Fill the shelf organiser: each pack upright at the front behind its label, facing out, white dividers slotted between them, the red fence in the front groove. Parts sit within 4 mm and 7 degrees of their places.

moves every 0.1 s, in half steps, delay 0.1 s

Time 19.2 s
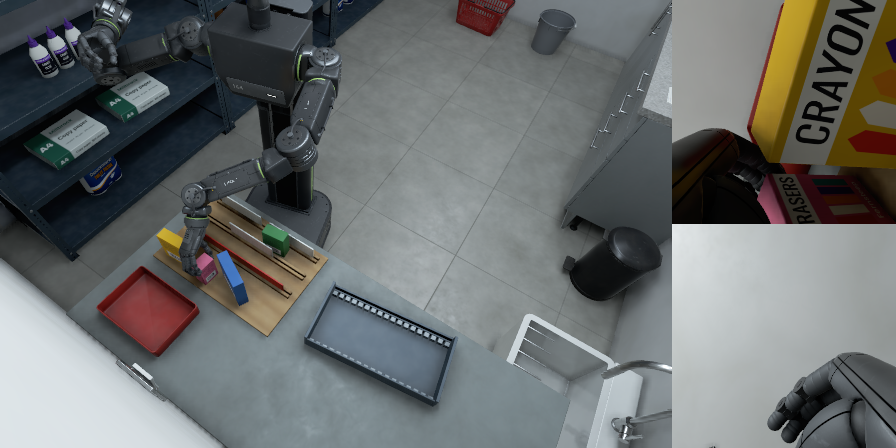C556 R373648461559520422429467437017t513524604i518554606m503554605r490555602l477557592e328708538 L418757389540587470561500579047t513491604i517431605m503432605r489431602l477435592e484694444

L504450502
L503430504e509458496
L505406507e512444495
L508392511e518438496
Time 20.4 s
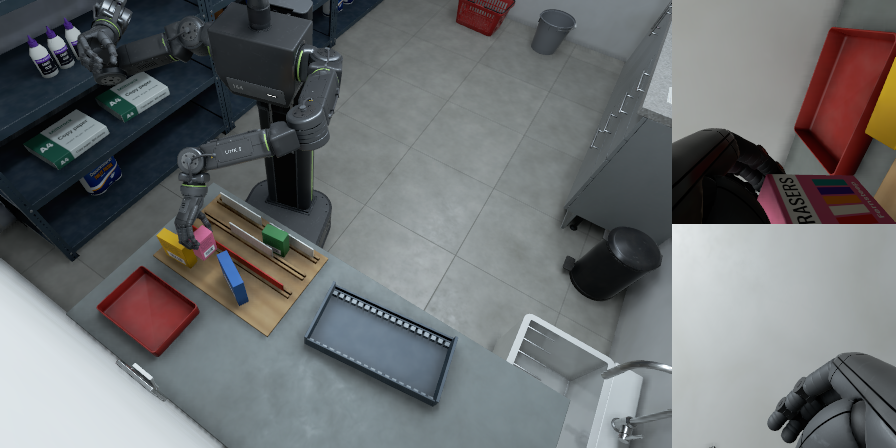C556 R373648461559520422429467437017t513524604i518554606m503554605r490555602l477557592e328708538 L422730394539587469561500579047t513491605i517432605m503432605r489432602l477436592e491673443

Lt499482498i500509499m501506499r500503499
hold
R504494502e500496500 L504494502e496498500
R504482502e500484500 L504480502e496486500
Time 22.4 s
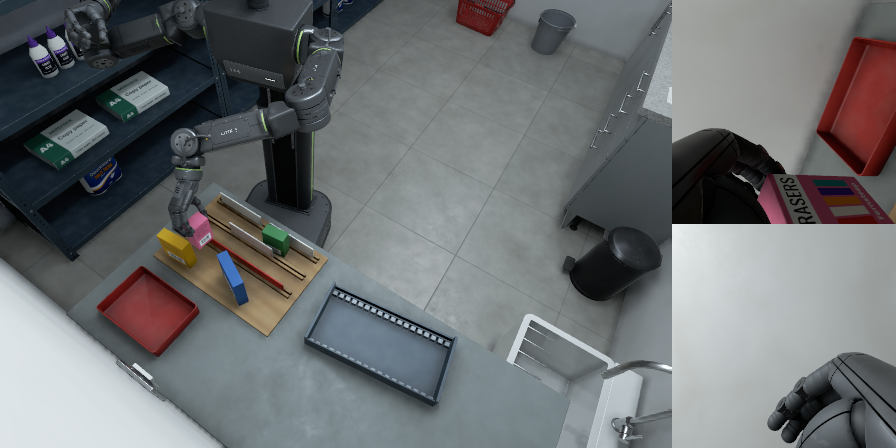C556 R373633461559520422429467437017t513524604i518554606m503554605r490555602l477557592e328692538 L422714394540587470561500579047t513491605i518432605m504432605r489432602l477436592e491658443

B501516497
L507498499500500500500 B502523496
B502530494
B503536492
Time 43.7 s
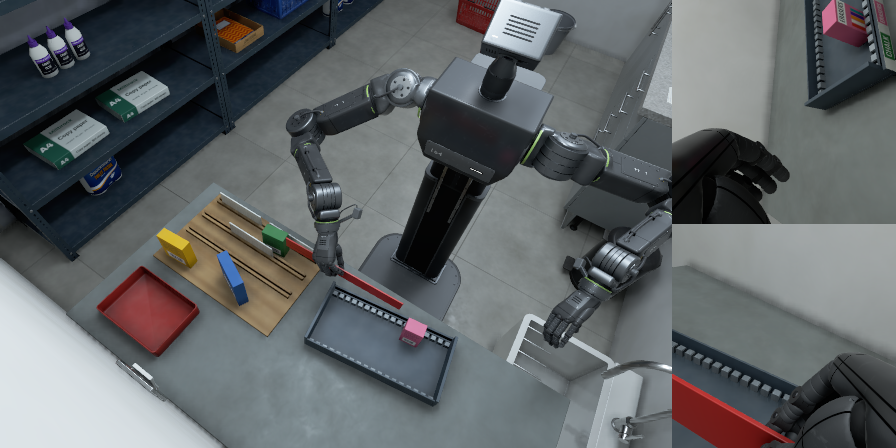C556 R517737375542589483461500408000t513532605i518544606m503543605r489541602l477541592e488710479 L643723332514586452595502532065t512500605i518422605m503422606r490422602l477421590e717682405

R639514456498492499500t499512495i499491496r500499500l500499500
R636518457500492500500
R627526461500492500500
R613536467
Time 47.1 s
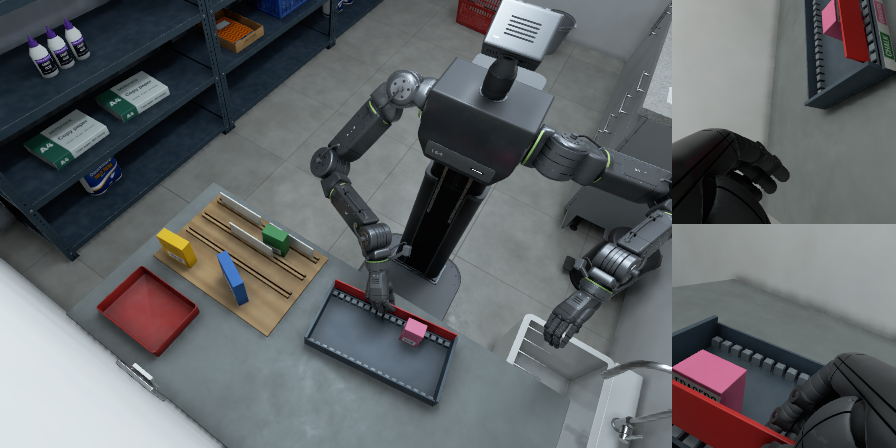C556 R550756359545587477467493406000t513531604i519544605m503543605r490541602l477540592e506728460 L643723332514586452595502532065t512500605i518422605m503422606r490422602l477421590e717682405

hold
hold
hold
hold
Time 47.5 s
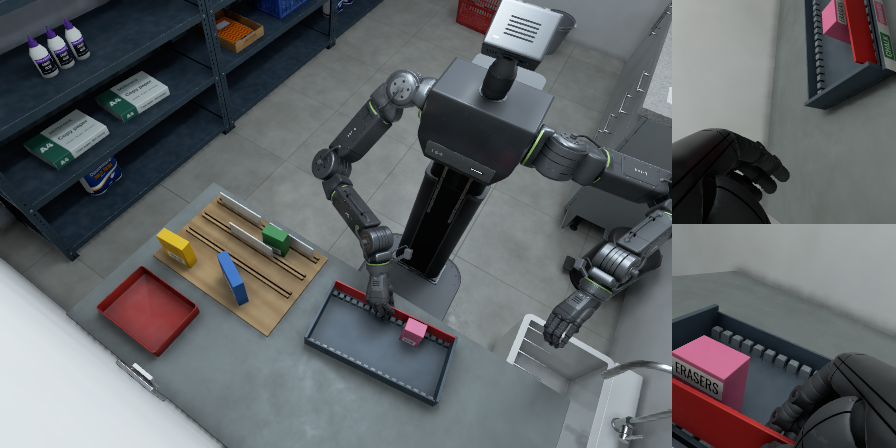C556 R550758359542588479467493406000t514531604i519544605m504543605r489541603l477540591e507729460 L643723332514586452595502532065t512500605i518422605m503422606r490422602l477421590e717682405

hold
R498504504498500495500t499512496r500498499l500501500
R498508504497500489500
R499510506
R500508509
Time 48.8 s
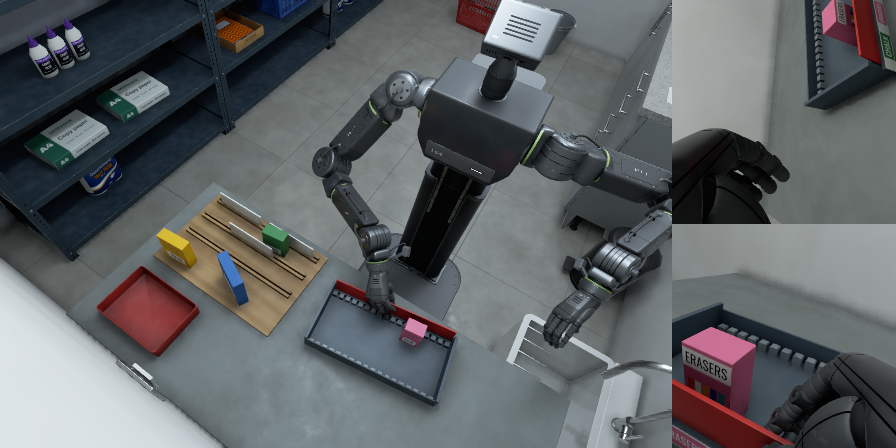C556 R551761362546586478467493406000t513531604i518543605m504543605r489542603l477541591e508730463 L643723332514586452595502532065t512500605i518422605m503422606r490422602l477421590e717682405

R498512499
R498512499r501497498
R498512499
R498512499
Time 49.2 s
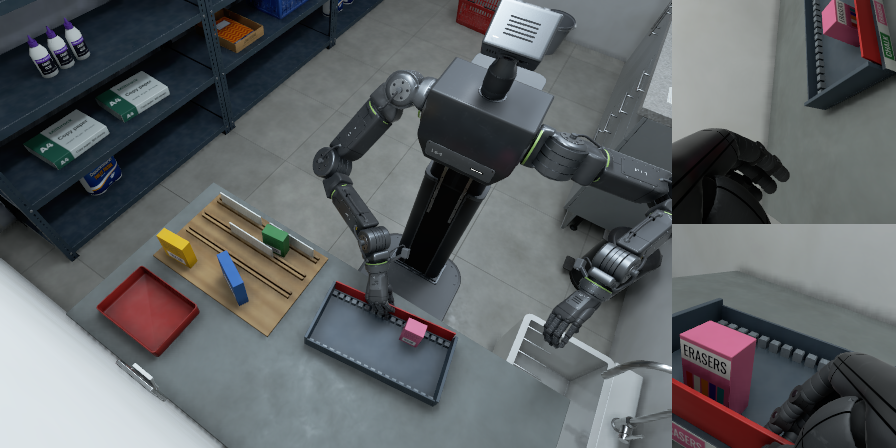C556 R551763362546586478467494406000t513531604i518543605m504543605r489541602l477541591e508730463 L643723332514586452595502532065t512500605i518422605m503422606r490422602l477421590e717682405

R498514499
R499512502r501499499
R499508502
hold
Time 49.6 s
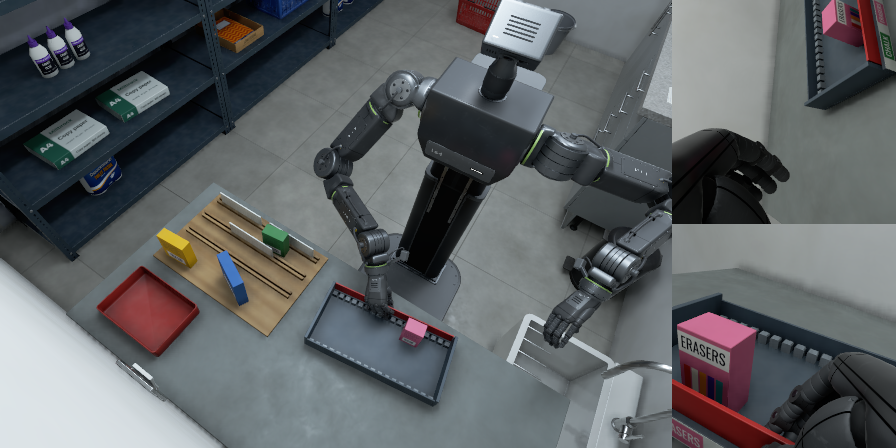C556 R551765361546586478467494406000t513531604i518543605m504543605r489541602l477541591e509731463 L643723332514586452595502532065t512500605i518422605m503422606r490422602l477421590e717682405

Rr500499500
hold
hold
R499502502t500507498i499495499m500499500r500500499
Rt500501500i500499500m500499500r500501500
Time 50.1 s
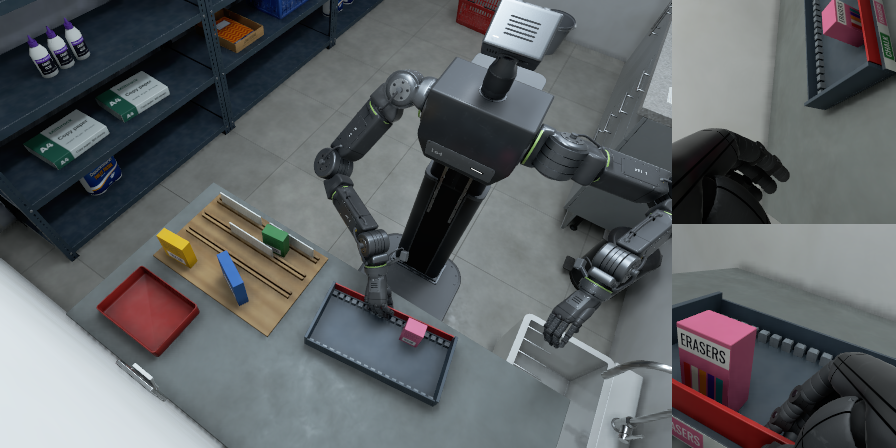C556 R551765361546586478467493406000t513531604i518543605m504543605r490541602l477541591e509731463 L643723332514586452595502532065t512500605i518422605m503422606r490422602l477421590e717682405

Rt500499500i500501500m500501500l500501500
Rt500498500i500503500m500502500r500502500l500502500
Rt499498500m500503500r500503500l500503500
Rt500498500i500503500m500503500r500504500l500504500
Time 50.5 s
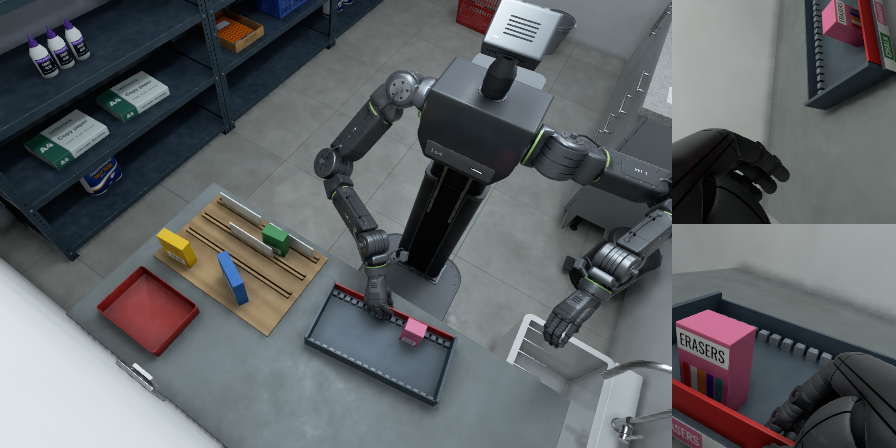C556 R551765361546586478467493406003t514529605i519545606m504544605r490542602l477541591e509731463 L643723332514586452595502532065t512500605i518422605m503422606r490422602l477421590e717682405

Rt499496500i500505500m500506500r500508501l499507500
Rt500499499m500506500r500508500l500509500
Rr500508501
Rt500501500i499502500r500504500l500506500
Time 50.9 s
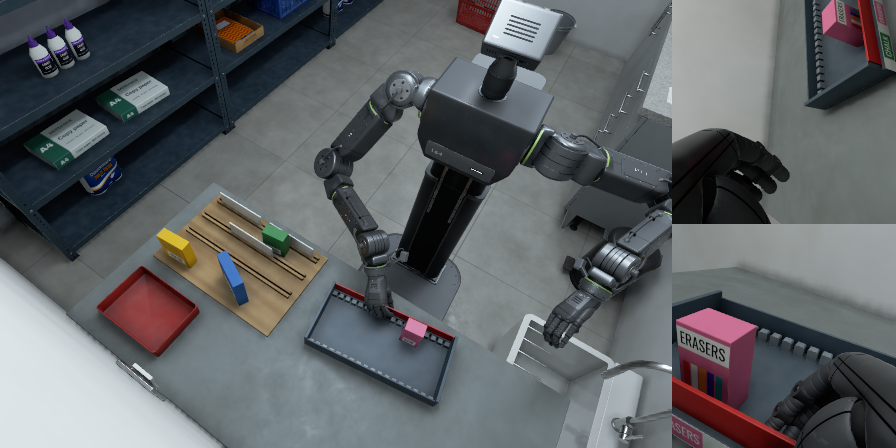C556 R551766361546586478467494406011t513526605i518550606m504549605r490549602l477548591e509731463 L643723332514586452595502532065t512500605i518422605m503422606r490422602l477421590e717682405

R500490504
R500476504
R497454505
R491428509501500503500
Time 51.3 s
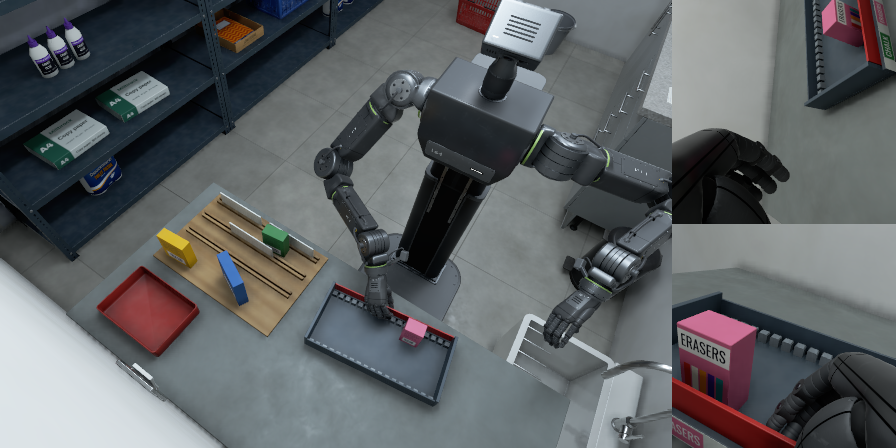C556 R551764361546586478466494406012t513527605i518552606m504552605r490553602l477554591e508730463 L643723332514586452595502532065t512500605i518422605m503422606r490422602l477421590e717682405

R473412522503502506500t500497500i500502500m499503500r500502500l500502500
R447404540506502514500e444454511
R424412557509504521500e433444528
R406424570511506526500e428436541
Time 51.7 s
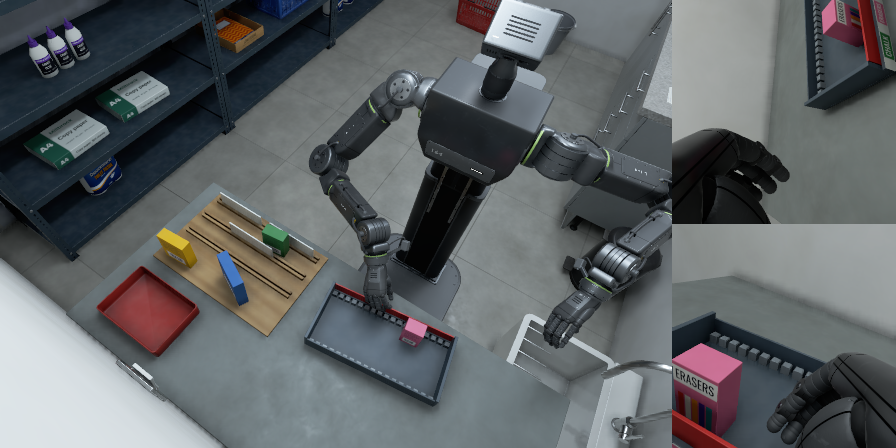C556 R547752364543587478466494406015t513525605i518553606m503554605r490554602l477555591e504727464 L643723332514586452595502532065t512500605i518422605m503422606r490422602l477421590e717682405

R395438578514506530500
R390450584515506531500
R387460585514506533500
R386468587516508534500
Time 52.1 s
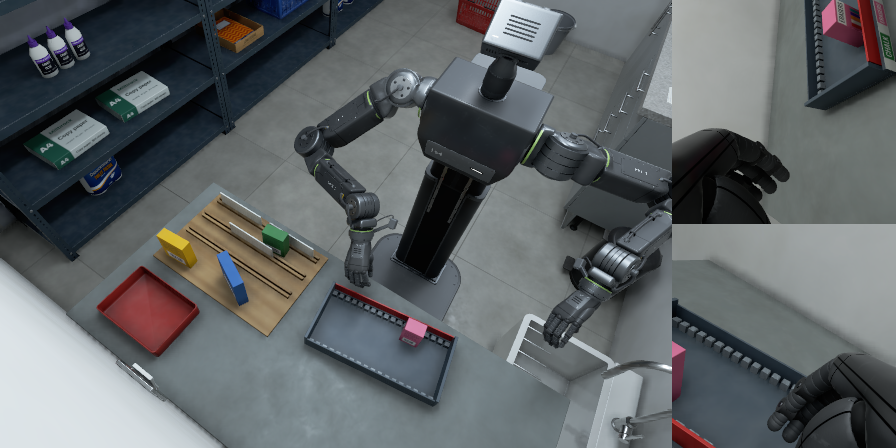C556 R531741376529594483464494407017t513524605i518554606m503555605r490554602l477556591e493717471 L643723332514586452595502532065t512500605i518422605m503422606r490422602l477421590e717682405

R384474586516508534500
R383478587516508534500
R382484587517506532500
R383488587519506533500
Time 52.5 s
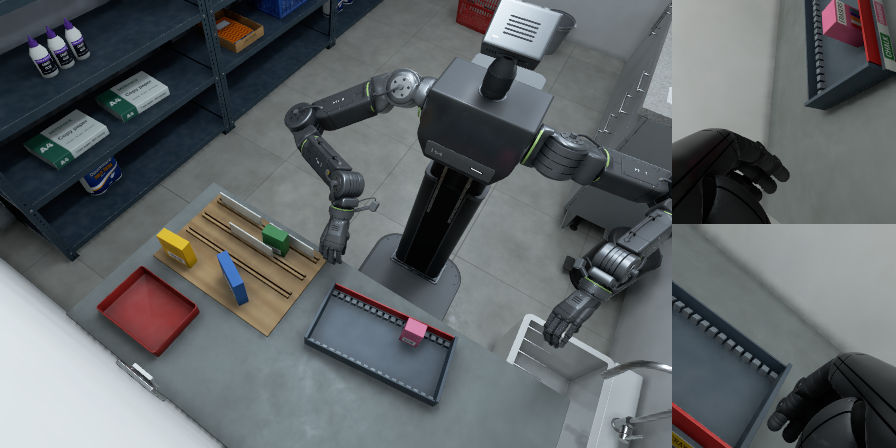C556 R512737389510599490460495408017t513524605i518554606m503555605r490554602l477556591e486706484 L643723332514586452595502532065t512500605i518422605m503422606r490422602l477421590e717682405

R383492587519508533500
R383494587519508533500
R384498586517508532500
R384502586517508532500
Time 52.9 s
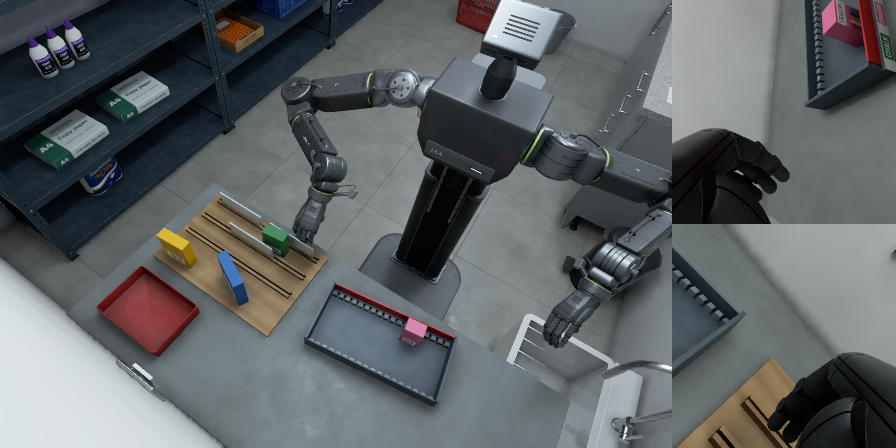C556 R492736404492600500457497410017t513524605i518554606m503555605r490554602l477556591e483694497 L643723332514586452595502532065t512500605i518422605m503422606r490422602l477421590e717682405

R384506586519508533500
R384510586519508533500
R385516584519508533500
R387520585519508533500
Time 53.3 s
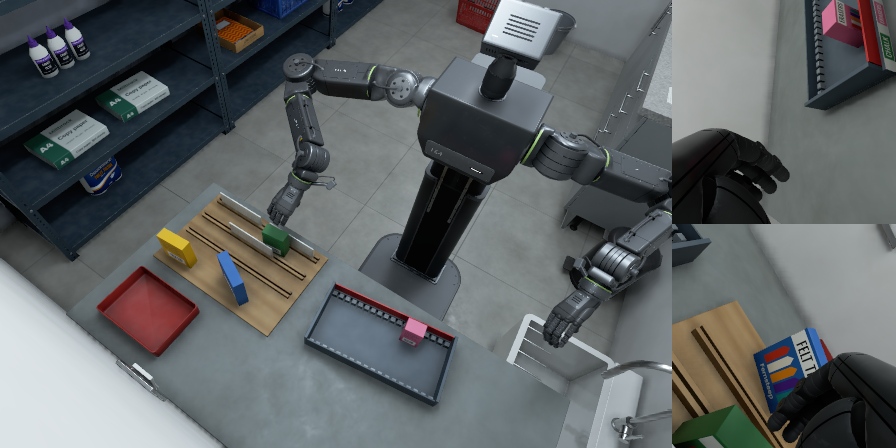C556 R470737420473595512454498411017t513524605i518554606m503555605r490554602l477556591e484681510 L643723332514586452595502532065t512500605i518422605m503422606r490422602l477421590e717682405

R387526585520508531500
R388534583520508531500
R392544579519506528500
R402554573517506527500
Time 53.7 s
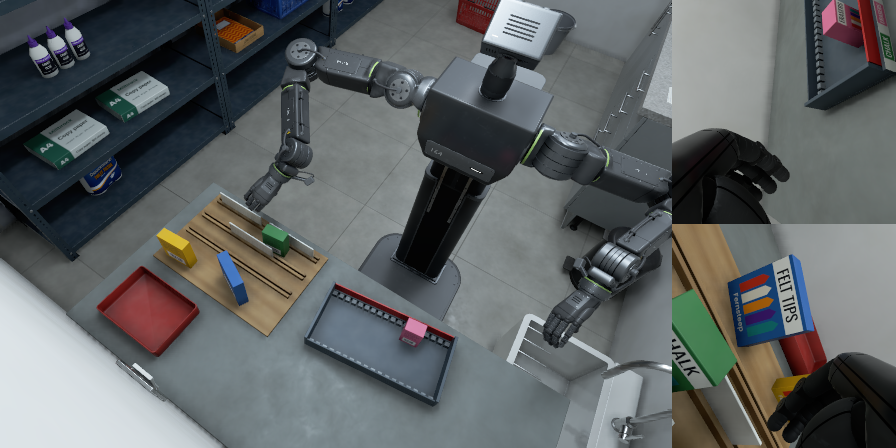C556 R453740432460589522450499413017t513524605i518554606m503555605r490554602l477556591e485676514 L643723332514586452595502532065t512500605i518422605m503422606r490422602l477421590e717682405

R422560558513504523500
R446564542509504516500
R469554524
R487534511
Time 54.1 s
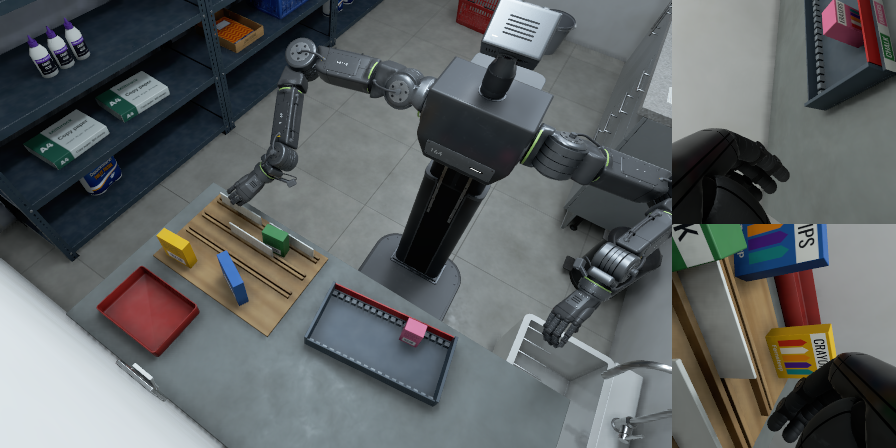C556 R439749442449580531448500415017t513524605i518554606m503555605r490554602l477556591e485677514 L643723332514586452595502532065t512500605i518422605m503422606r490422602l477421590e717682405

hold
hold
hold
hold
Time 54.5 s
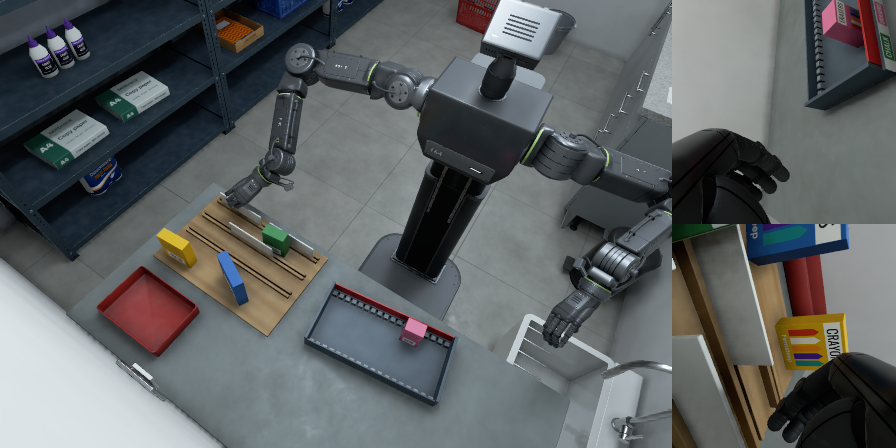C556 R437754444448579532448500415017t513524605i518554606m503555605r490554602l477556591e485680513 L643723332514586452595502532065t512500605i518422605m503422606r490422602l477421590e717682405

hold
hold
R503500499
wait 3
R505512503502500501500
R507526504
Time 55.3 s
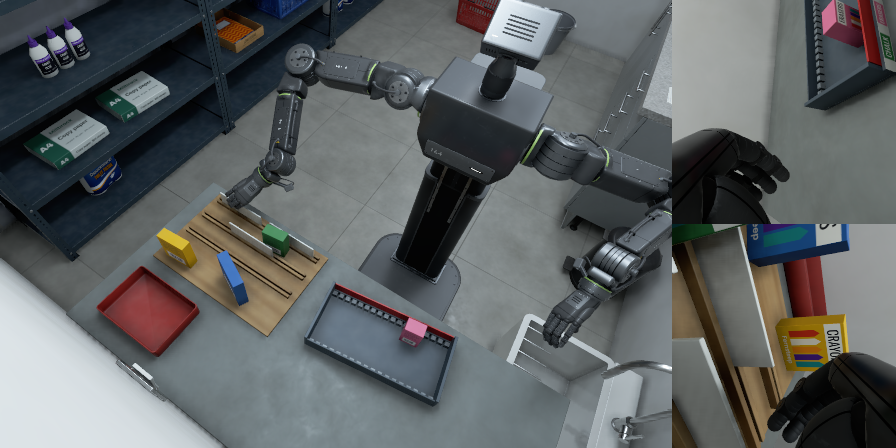C556 R437754443448579532448500415017t513524605i518554606m503555605r490554602l477556591e485680513 L643723332514586452595502532065t512500605i518422605m503422606r490422602l477421590e717682405

R507540504
R504544502
R502540501
R502532501
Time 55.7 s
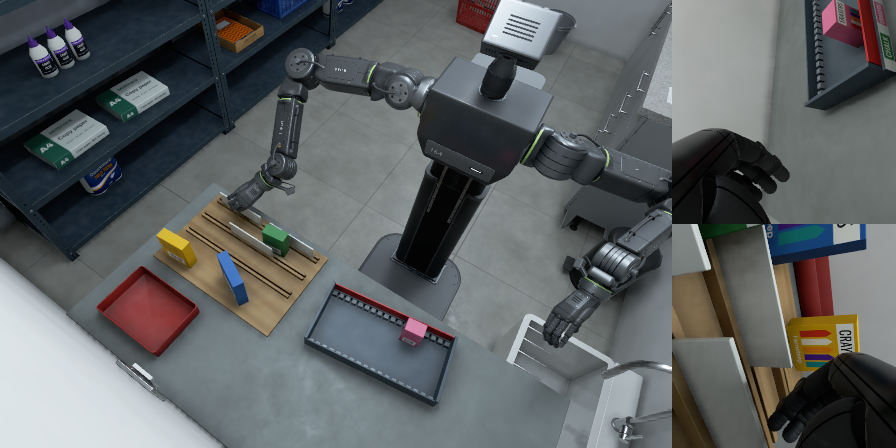C556 R438759443448579533448500415017t513524605i518554606m503555605r490554602l477556591e485684512 L643723332514586452595502532065t512500605i518422605m503422606r490422602l477421590e717682405

hold
R502508501
hold
Rt500504500i500496500m500497500r500498500l500498500
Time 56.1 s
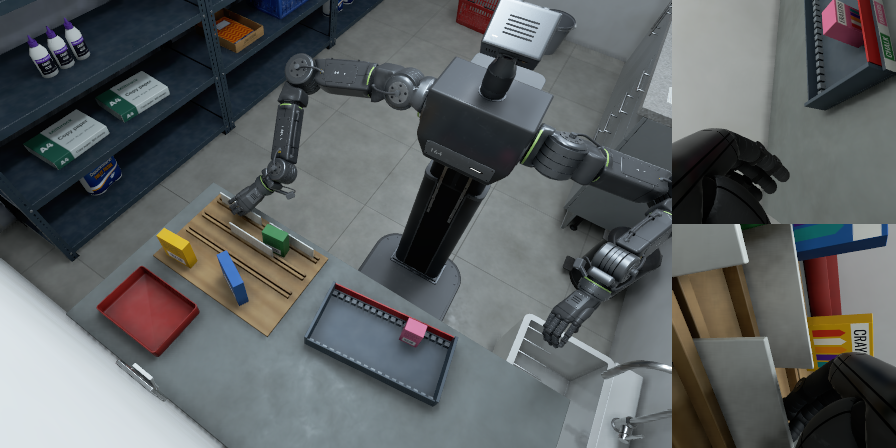C556 R438763443448579533448500415017t513524605i518554606m503555605r490554602l477556591e485687511 L643723332514586452595502532065t512500605i518422605m503422606r490422602l477421590e717682405

Rt500506500i500494500m500495500r500496500l500495500
Ri500493500
Rt500505500i500493499m500495500r500496500l500495500
Rt500505500i500493499m500495500r500496500l500496500
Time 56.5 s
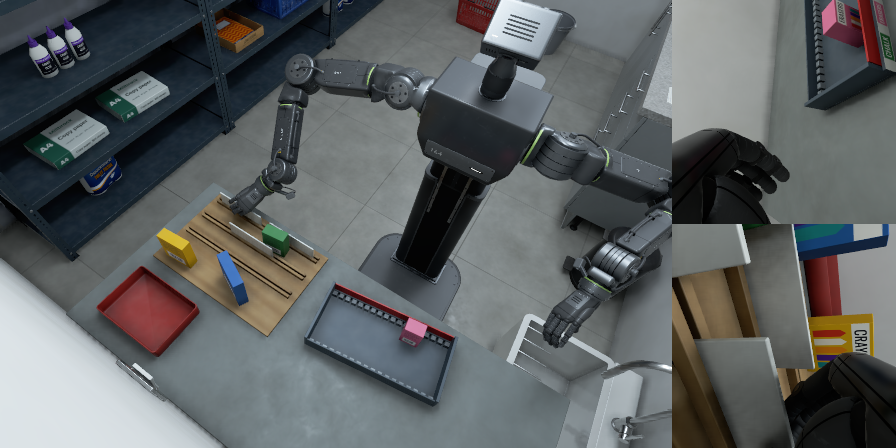C556 R438763443448579533448500415008t513529605i518549606m503551605r490551602l477552591e485687511 L643723332514586452595502532065t512500605i518422605m503422606r490422602l477421590e717682405

Rt500505500m500495500r500496500l500496500
Rt499500500i500499500m500495500r500496500l500495500
Rt500503499i500498499m501500500r500494500l500494500
Rt500508497i500495498m501500499r500492500l500494500
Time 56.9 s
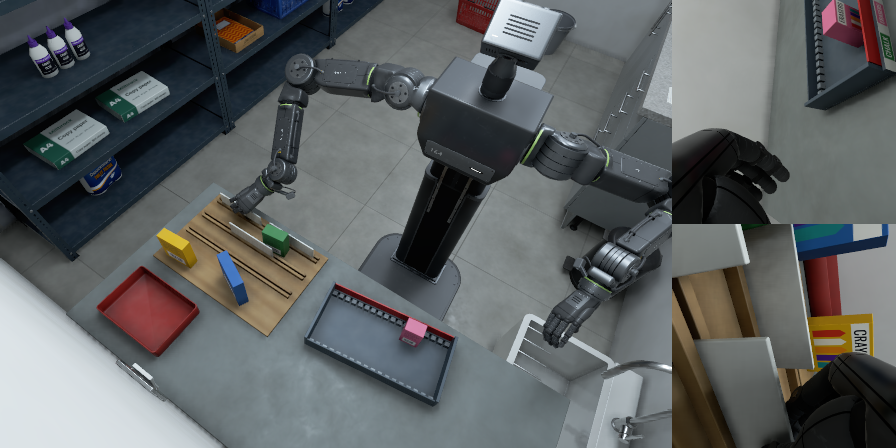C556 R438763443448579533448500415002t513531605i518545606m503545605r490547602l476547591e485687511 L643723332514586452595502532065t512500605i518422605m503422606r490422602l477421590e717682405

Rt501513496i499493498m501499499
Rt501515495i499492498m500498499r500498499
R501496503i499493497r500497499
R501492503
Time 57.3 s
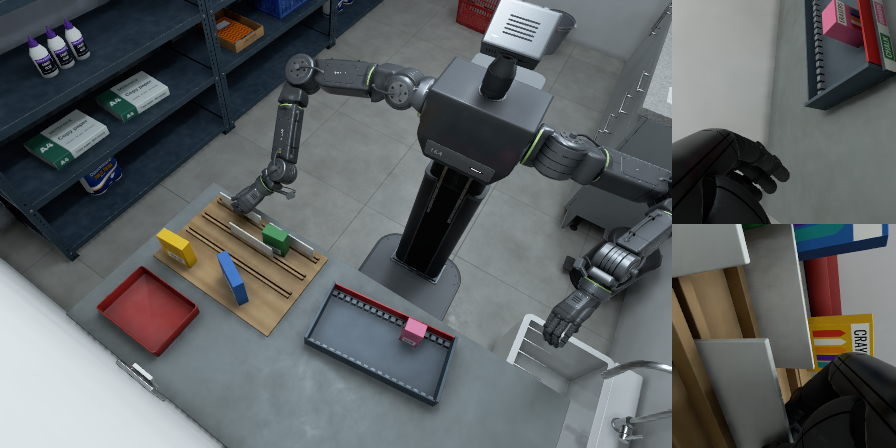C556 R438763443448579533448500415000t513531605i517544606m504545605r489543603l476542591e485687511 L643723332514586452595502532065t512500605i518422605m503422606r490422602l477421590e717682405

R501480503t501513495r501497498
R502466501r501496498
R503438499
R506414497499498502500
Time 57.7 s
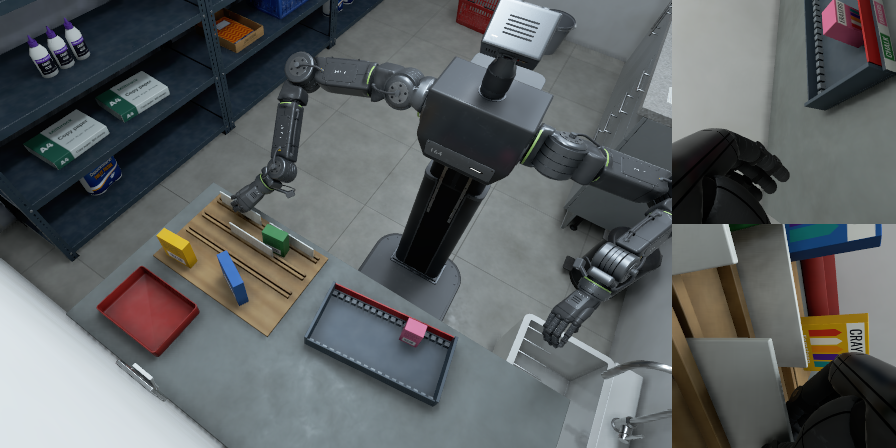C556 R438761444448579532448500415000t513532605i518544605m503545605r489543603l476541591e485685512 L643723332514586452595502532065t512500605i518422605m503422606r490422602l477421590e717682405

R521396482500488500500
R540390463500478500500
R563400441500464500500
R579418424500456500500
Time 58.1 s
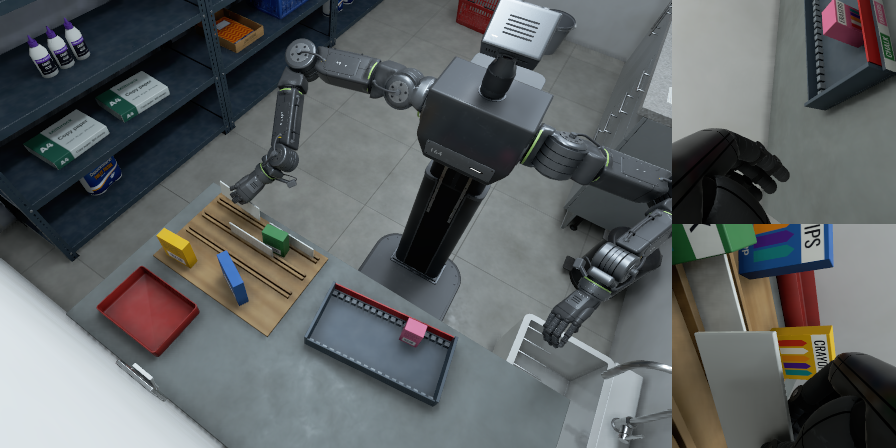C556 R440746441446579530452500412000t513532605i518545606m503544605r489542602l476541591e485676515 L643723332514586452595502532065t512500605i518422605m503422606r490422602l477421590e717682405

R587436417500452500500
R590450412500450500500
R590462412498448499500
R588470411498448499500
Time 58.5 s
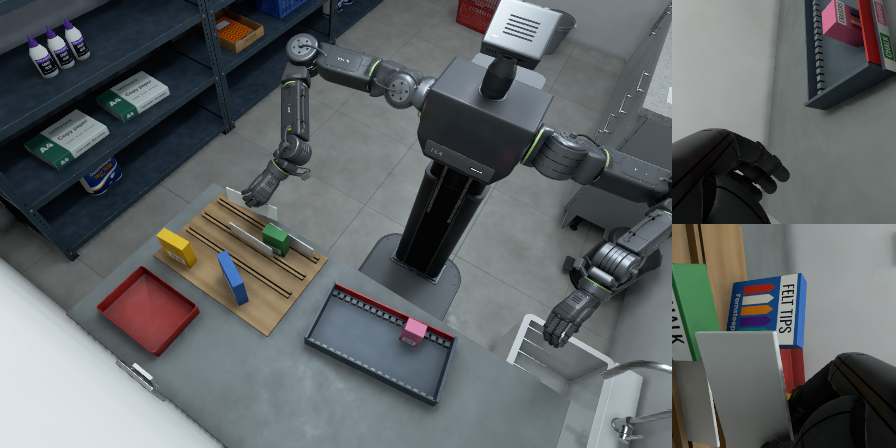C556 R453734427440579516475500403000t513532605i518545606m503544605r489542602l476541591e485674514 L643723332514586452595502532065t512500605i518422605m503422606r490422602l477421590e717682405

R590476412498448499500e489540465
R590480412500448500500
R588484411500448500500
R588488411500448500500
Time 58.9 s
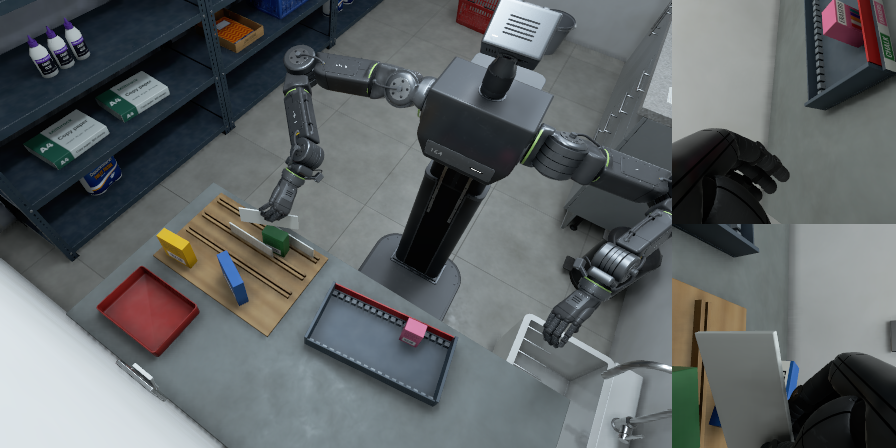C556 R467730412438579498504500400000t513532605i518545606m503544605r489542602l476541591e484681509 L643723332514586452595502532065t512500605i518422605m503422606r490422602l477421590e717682405

R588492411498448499500
R588494411498448499500
R587496413498448499500t499512496i499491497
R587498413498448499500
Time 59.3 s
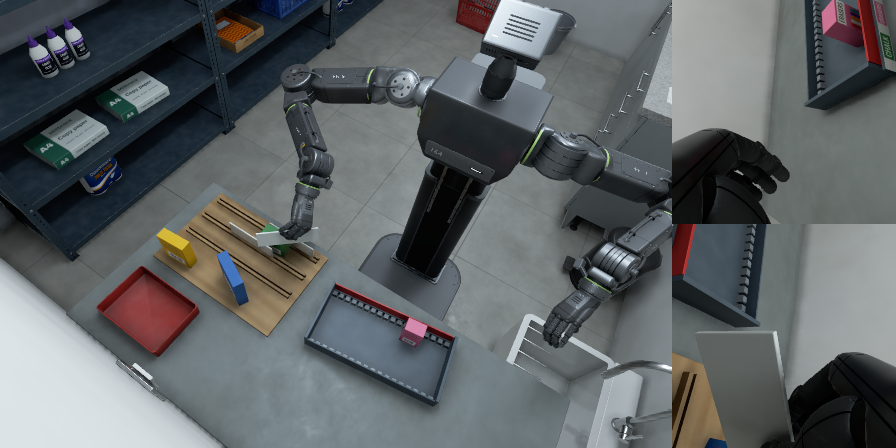C556 R481728397442579480533500405000t513532605i518545606m503544605r489542602l476541591e482690499 L643723332514586452595502532065t512500605i518422605m503422606r490422602l477421590e717682405

R587502413498448499500
R585506412498448499500
R585510412498448499500
R585514412500448500500e508522404
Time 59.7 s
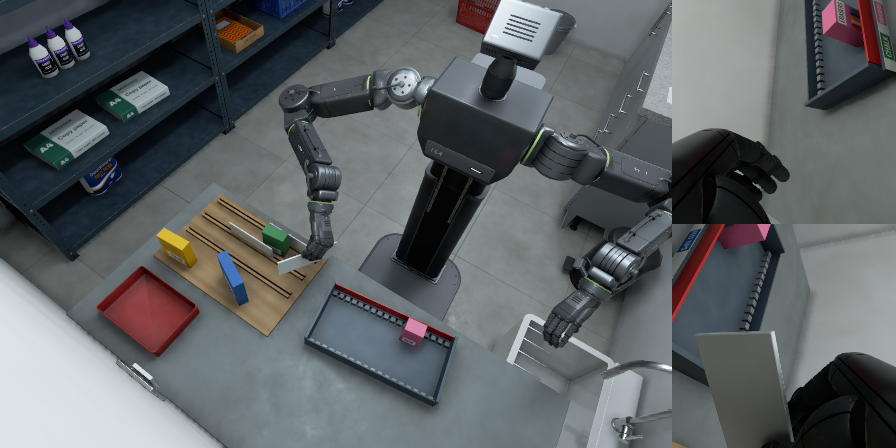C556 R497729379451579462562500421000t513532605i517545606m503544605r489541602l476541591e482698482 L643723332514586452595502532065t512500605i518422605m503422606r490422602l477421590e717682405

R585518412500448500500
R585522412500448500500
R585532412498448499500
R584542414498450499500
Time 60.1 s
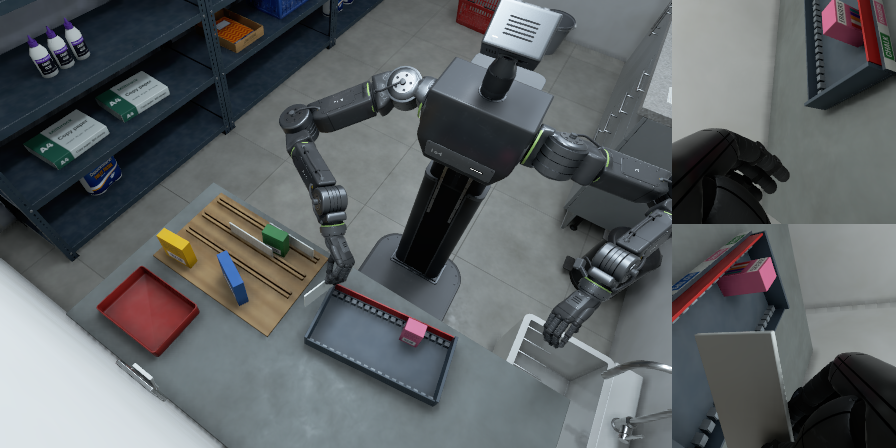C556 R512732364464579450582501442000t513532605i517545606m503544605r489541602l476541591e485702466 L643723332514586452595502532065t512500605i518422605m503422606r490422602l477421590e717682405

R575558422498456499500
R562570435498462499500
R540574458500474500500
R522570480
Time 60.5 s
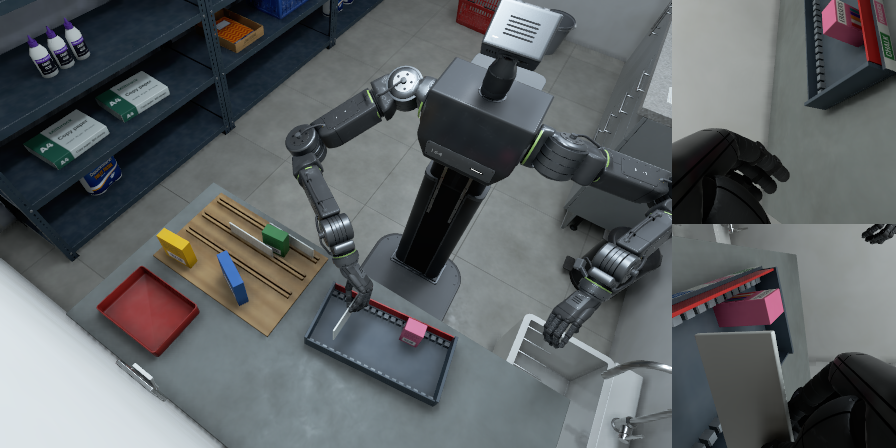C556 R523740352477579443593500462000t513532605i517545606m503544605r489541602l476541591e490705455 L643723332514586452595502532065t512500605i518422605m503422606r490422602l477421590e717682406

R506548497
hold
R500508504
hold
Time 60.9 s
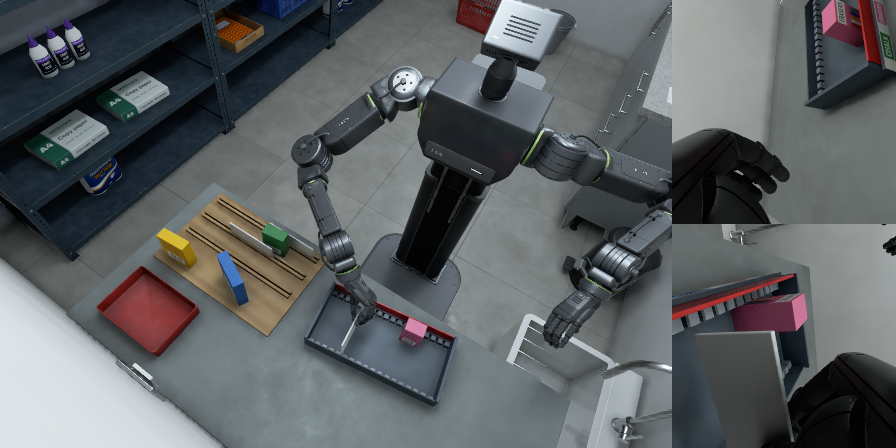C556 R526749349480579442595500468000t513532605i517545606m503544605r489541602l476541591e493708451 L643723332514586452595502532065t512500605i518422605m503422606r490422602l477421590e717682406

hold
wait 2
R498498504
R497498505
hold
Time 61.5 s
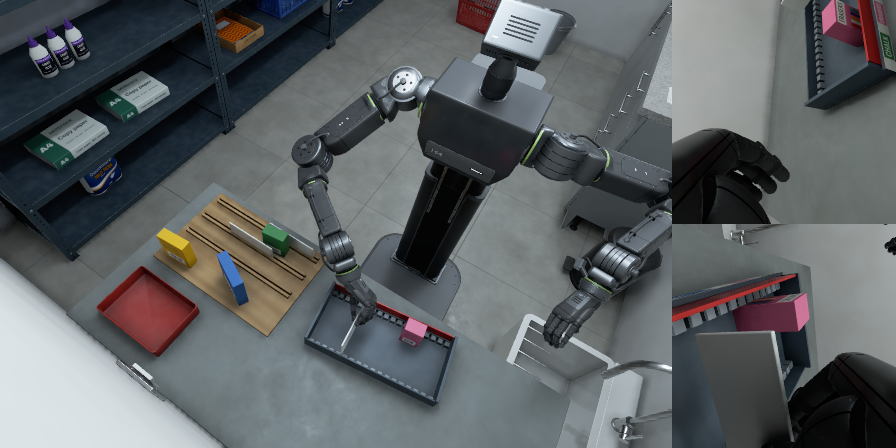C556 R526750349480579442595500468000t513532605i517545606m503544605r489541602l476541591e493709451 L643723332514586452595502532065t512500605i518422605m503422606r490422602l477421590e717682406

hold
hold
R500500504501498503500
R501502507504494505500
R502504510505492507500
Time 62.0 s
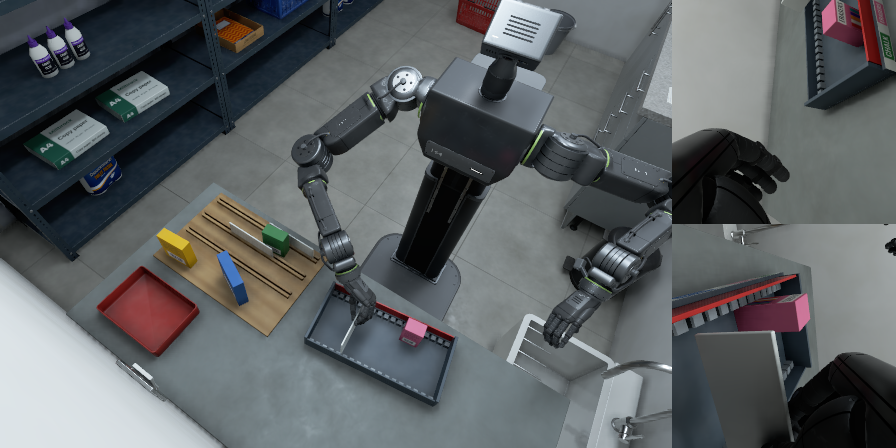C556 R526750349480579442595501468000t513532605i517545606m503544605r489541602l476541591e493709452 L643723332514586452595502532065t512500605i518422605m503422606r490422602l477421590e717682406

R502506510507492508500
R501518507t498512496
R500532504
R499540502
